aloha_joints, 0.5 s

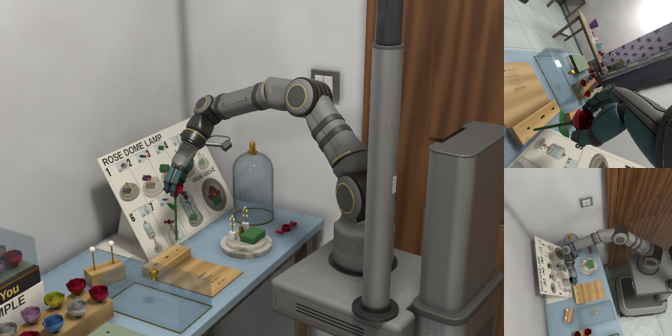R joints 24 45 26 69 29 73 -126, 565 65 203, 26 19 -95, -29 95 11, 38, tips 13 14 105, 20 64 106, 6 65 105. Torso joints 568. Base. Camera -621 1214 867, 59 -73 -35, -78 -63 -2
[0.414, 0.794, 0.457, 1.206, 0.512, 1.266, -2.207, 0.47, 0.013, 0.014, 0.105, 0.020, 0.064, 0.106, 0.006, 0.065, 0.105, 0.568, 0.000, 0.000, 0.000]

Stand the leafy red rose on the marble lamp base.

[0.491, 0.405, 0.396, 1.516, 0.682, 1.046, -1.963, 0.29, 0.013, 0.023, 0.103, 0.019, 0.059, 0.105, 0.006, 0.060, 0.104, 0.568, 0.000, 0.000, 0.000]
